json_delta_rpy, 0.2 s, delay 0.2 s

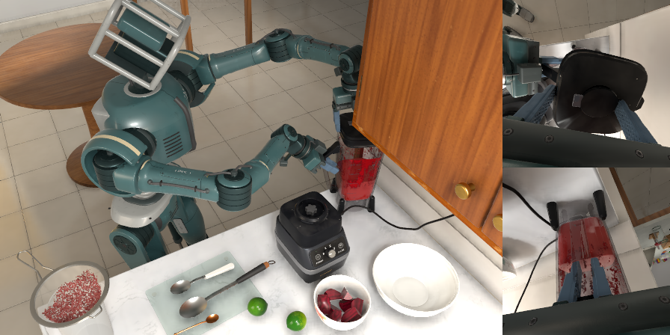R 549 154 156, 68 32 -66, -42 91 1, 16. L 595 173 320, 13 4 -99, 90 41 13, 90. Base. Camera 680 -981 1165, -25 70 -67, 95 31 -3

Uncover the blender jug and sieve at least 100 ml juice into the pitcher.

{"right": {"grip": 0.00}, "left": {"grip": 0.63}}
